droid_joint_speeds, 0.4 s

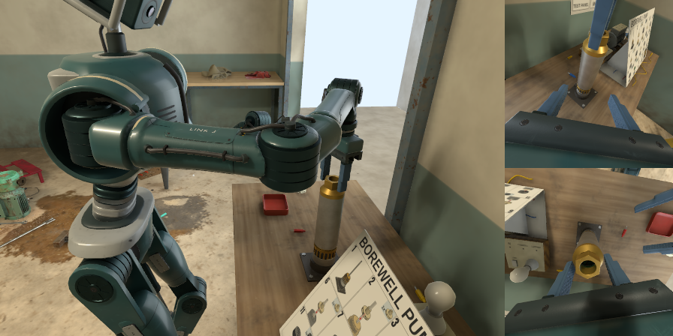R joints 89 21 -83 83 -92 96 40, 505 -69 267, 0 0 -100, -37 93 0, 55. L joints 15 22 -24 125 -133 71 -14, 436 33 223, 45 -71 -55, -84 -54 0, 75. Torso joints 455. Base. Camera 268 -746 633, 6 90 -44, 100 -6 1

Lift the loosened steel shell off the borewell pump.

[-0.02, -0.01, 0.03, -0.02, 0.00, 0.03, 1.95, 0.50, 0.00, 0.00, 0.00, 0.00, 0.00, 0.00, 0.00, 0.32, 0.000, 0.000, 0.000, 0.000]
